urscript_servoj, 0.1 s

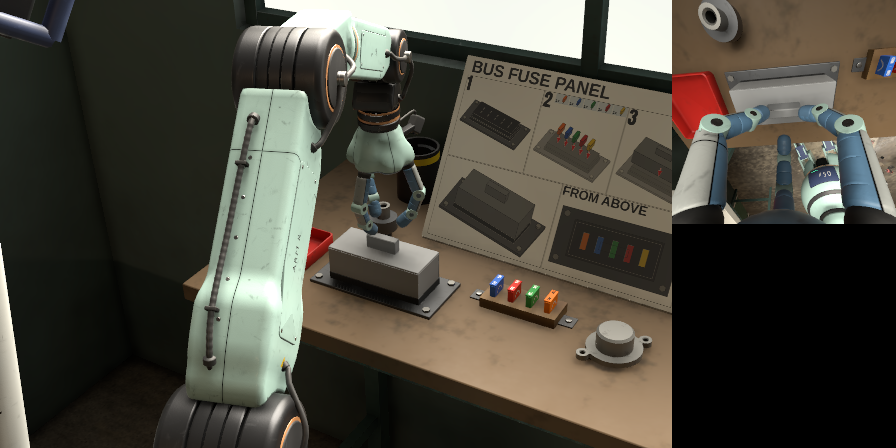R joints 6 27 76 1 67 142, 549 -55 118, -1 0 -100, -85 -53 1, 39, tips 0 -27 147, 24 14 147, -24 14 147. Torso joints 158. Base. Camera -704 -264 866, 84 19 -51, 18 -98 -6
servoj([0.0982, 0.4704, 1.3236, 0.0163, 1.1642, 2.4756])
rq_move(186)
set_thumb([0.000, -0.027, 0.147])
set_index([0.024, 0.014, 0.147])
set_middle([-0.024, 0.014, 0.147])
set_torso([0.158])
set_base([0.000, 0.000, 0.0000])

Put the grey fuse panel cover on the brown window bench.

servoj([0.0985, 0.4947, 1.3342, 0.0166, 1.1276, 2.4746])
rq_move(185)
set_thumb([0.000, -0.027, 0.146])
